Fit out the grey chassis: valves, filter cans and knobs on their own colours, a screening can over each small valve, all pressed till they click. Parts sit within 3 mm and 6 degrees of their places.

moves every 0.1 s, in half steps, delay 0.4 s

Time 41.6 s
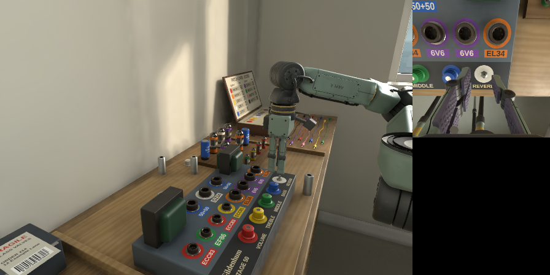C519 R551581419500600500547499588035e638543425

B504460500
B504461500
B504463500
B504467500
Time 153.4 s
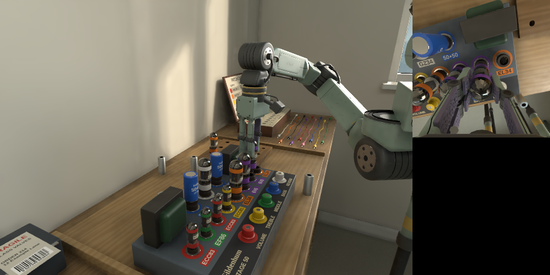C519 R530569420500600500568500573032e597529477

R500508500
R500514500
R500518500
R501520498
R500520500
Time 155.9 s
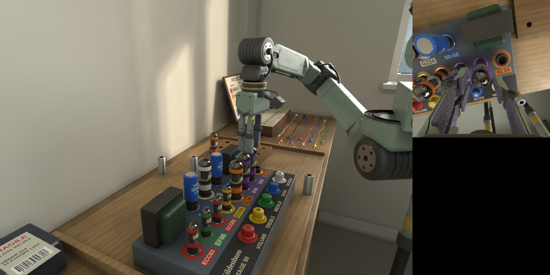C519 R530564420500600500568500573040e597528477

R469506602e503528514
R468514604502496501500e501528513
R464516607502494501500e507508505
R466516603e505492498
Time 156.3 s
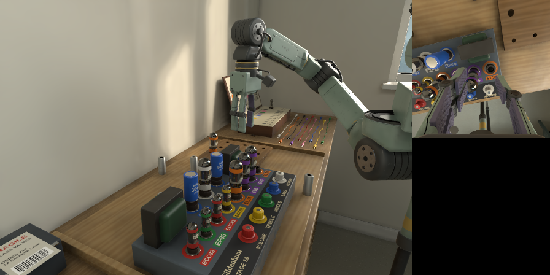C519 R526555434500600500566500575048e598527476

R467516606502496501500e496500500
R465516605502494501500
R465518605502494501500
R465520605504496502500
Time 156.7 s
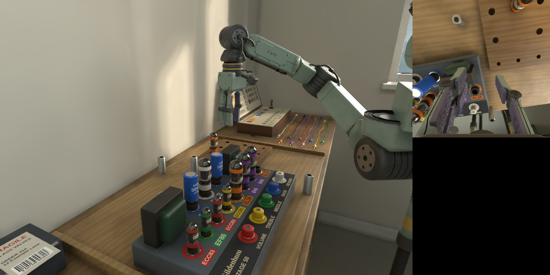C519 R519557457500600499564501577048e599532478

R468526597504496502500
R471534588502496501500
R477546567502496501500
R487552540
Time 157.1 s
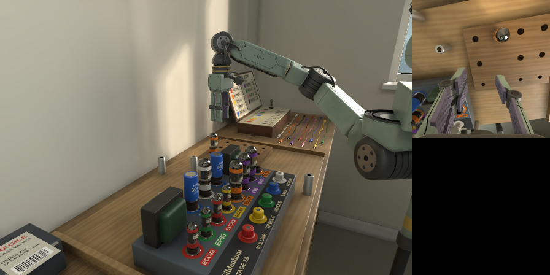C519 R511560480501600499561501580048e595533479

R494544519
R498530505
R498516499
R500506500
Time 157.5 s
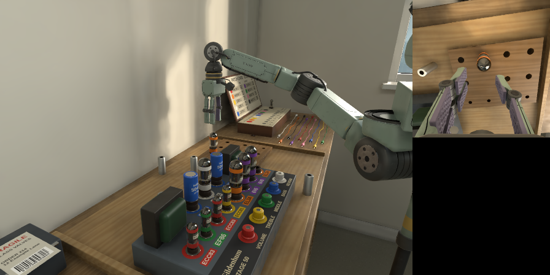C519 R506569497501600499558501581048e589538479

hold
hold
R500524500
R503550499
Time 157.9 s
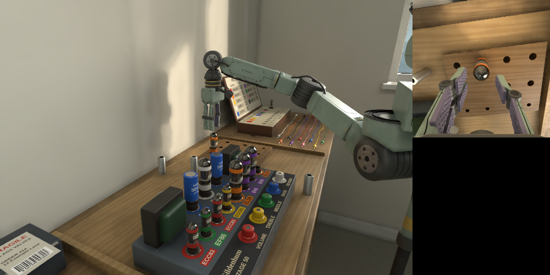C519 R505574498500600500558500581048e589541480

R503560499
R500556500
R500540500
R500520500
R500506500
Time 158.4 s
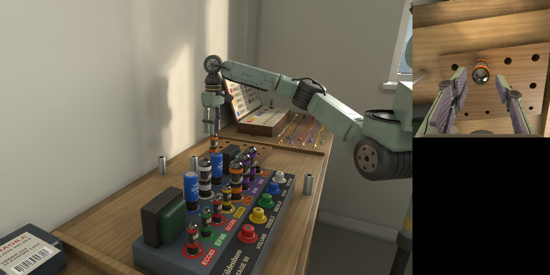C519 R506580498500600500558500581048e591544481

R500502500
R500502500500500500460
R500500500500500500460
R500500500500500500460
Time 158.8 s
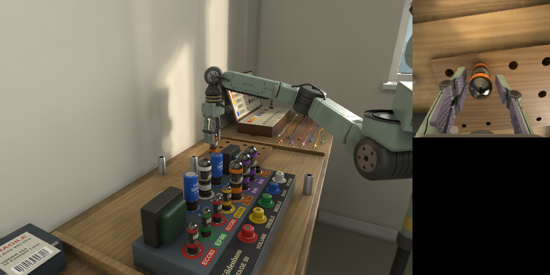C519 R506589498500600500558500581048e592549483

R500500500500500500460
R500500500500500500465
hold
hold
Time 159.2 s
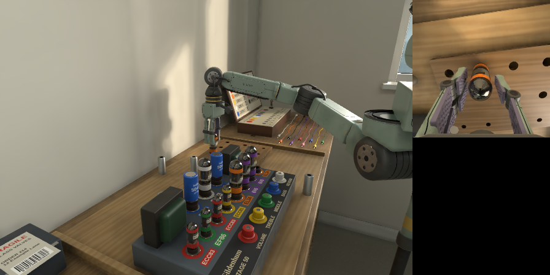C519 R506589498500600500558500581043e592549483

hold
R500498500
R500486500
R501466498
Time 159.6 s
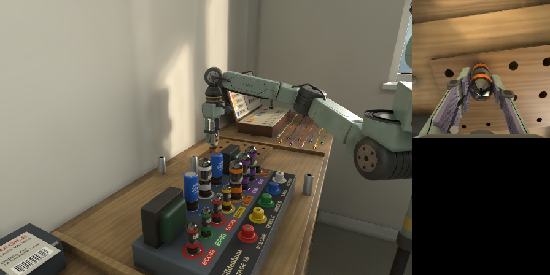C519 R506589498500600500558500581032e592549483

R502440495
R506420487
R516414468
R525418448
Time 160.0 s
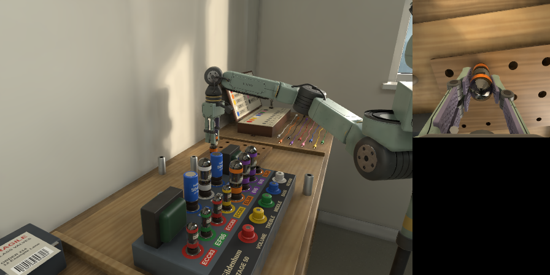C519 R506588498500600500558500581032e592548483

R531432433
R537444420
R542458414
R543466412
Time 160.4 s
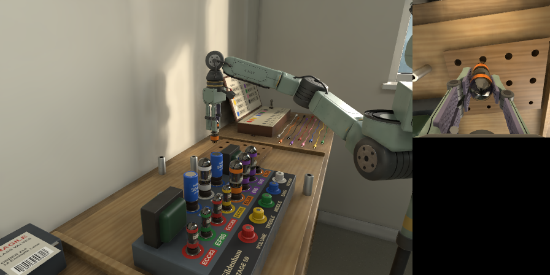C519 R508572494500600500558500581032e592540480

R544474408
R545478406
R544482408
R545486406e524478491
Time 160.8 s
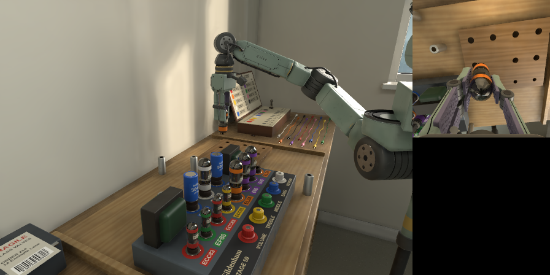C519 R515559478499600501558500581032e599533479

R545494406e522480490
R543506407e518486493
R538528418
R530546437
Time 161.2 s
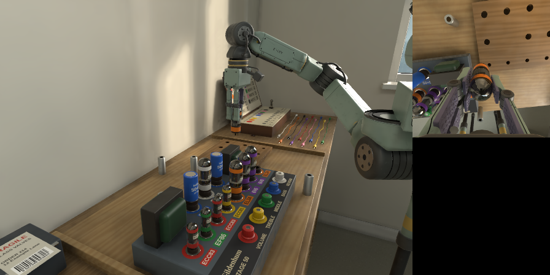C519 R525554457499600501558500581032e605530478

R520560459
R509560480
R503546493
R501530498
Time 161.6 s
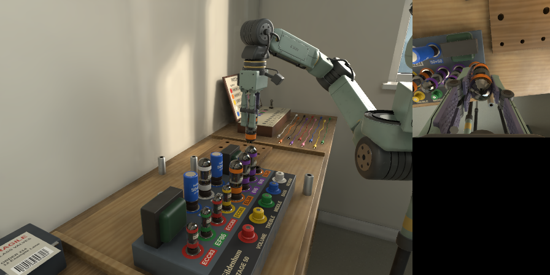C519 R534556438500600501558499581032e610526476

R500514500
hold
hold
hold
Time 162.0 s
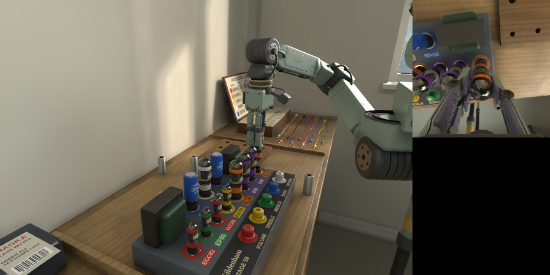C519 R537568432500600500558500581032e611531479

R500504500
R500510500
R500514500e504500500
R500514500
R500514500
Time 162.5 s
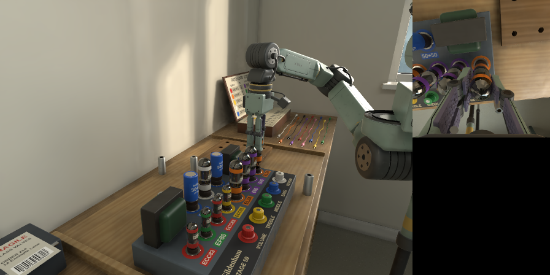C519 R537569432500600500558500581032e611532479

R500514500
R500514500
R500514500
R500518500
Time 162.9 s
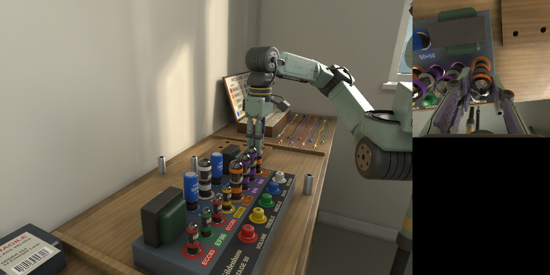C519 R537572432500600500558500581032e611532479

R500522500
R499524502
hold
hold
